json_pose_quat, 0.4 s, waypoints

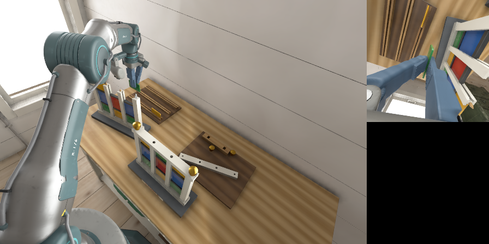R 647 378 951, 0 1 -100, -100 -2 0, 3. Base. Camera 141 -202 1500, 60 32 -73, 56 -82 11
{"arm": {"position": [0.647, 0.378, 0.951], "rotation": [0.003, -0.713, 0.701, 0.003], "gripper": 0.003}, "base": [0.000, 0.000, 0.000]}

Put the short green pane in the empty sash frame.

{"arm": {"position": [0.532, 0.389, 1.049], "rotation": [-0.006, -0.748, 0.664, 0.009], "gripper": 0.000}}
